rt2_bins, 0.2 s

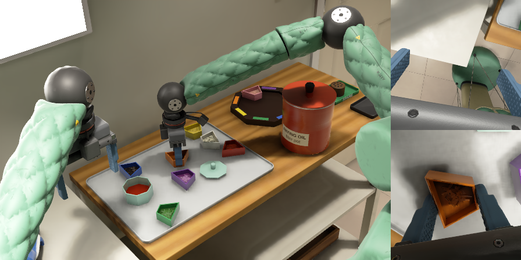R 815 -37 32, 0 -1 -100, -84 55 -1, 48. L 584 365 319, 0 0 -100, 0 -100 0, 110. Camera -181 707 982, 64 -52 -57, -66 -75 -5

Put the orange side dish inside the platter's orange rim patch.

0 128 128 136 128 128 128 158 128 128 128 128 128 128 0
